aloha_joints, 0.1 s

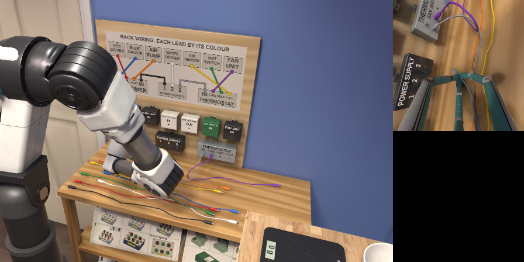R joints 22 21 -65 77 -19 -77 -74, 602 -220 774, 59 -47 -66, -52 41 -75, 0, tips 0 1 199, 5 4 201, -5 5 201. Torso joints 514. Base. Camera -521 -507 1629, 86 12 -50, 17 -99 4
[0.391, 0.374, -1.141, 1.339, -0.335, -1.348, -1.300, 0.00, 0.000, 0.001, 0.199, 0.005, 0.004, 0.201, -0.005, 0.005, 0.201, 0.514, 0.000, 0.000, 0.000]

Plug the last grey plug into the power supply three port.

[0.391, 0.363, -1.147, 1.305, -0.341, -1.328, -1.284, 0.35, 0.000, 0.030, 0.183, -0.035, -0.020, 0.176, 0.036, -0.020, 0.175, 0.515, 0.000, 0.000, 0.000]
